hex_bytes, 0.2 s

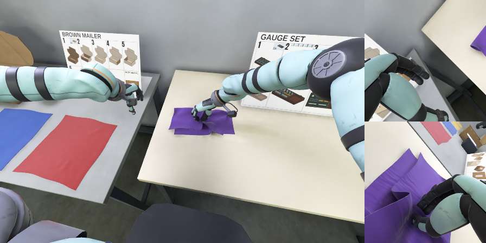R 70 502 386, -3 100 0, -99 -3 13, 11, tips 13 30 103, 18 53 104, 4 55 104. L -178 387 368, 0 100 1, -18 1 -98, 56, tips 12 -5 104, 18 -73 105, 3 -73 105. Base. Head 11 46. Camera 514, -2 80 60, 100 3 0

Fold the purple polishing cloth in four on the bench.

800800800800800800AC68087E17FE80081B7FB8008177FB8008008008008008004E7800800800800800800800800800800800800800800
